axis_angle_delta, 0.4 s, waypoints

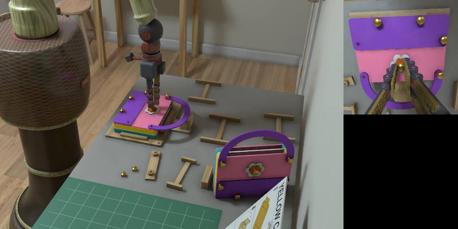R 483 -36 95, -1 0 -100, 1 100 0, 14. Base. Camera 926 -1307 973, -23 79 -57, 96 28 0

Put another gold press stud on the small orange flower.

position: 0.1 0.1 -0.8; rotation: 0.00 -1.00 -0.03 0.2; gripper: 0.0
base: 0.0 0.0 0.0
